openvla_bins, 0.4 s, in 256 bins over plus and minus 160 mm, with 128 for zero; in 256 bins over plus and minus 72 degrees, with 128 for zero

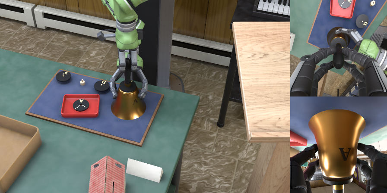R -58 -6 1423, -4 98 -18, 100 3 -2, 79, tips 19 -49 147, 18 46 146, -18 40 147, -18 -43 147. L -58 -104 1326, -1 71 70, -13 -69 71, 12, tips 19 14 147, 18 -14 146, -18 -14 146, -18 14 147. Base. Camera 1065, 1 -71 -70

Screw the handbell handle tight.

128 128 128 128 128 128 129 128 128 128 128 128 128 128 128 128 128 128 128 128 128 128 128 128 128 0 128 123 128 128 132 128 128 132 128 128 122 128 128 128 128
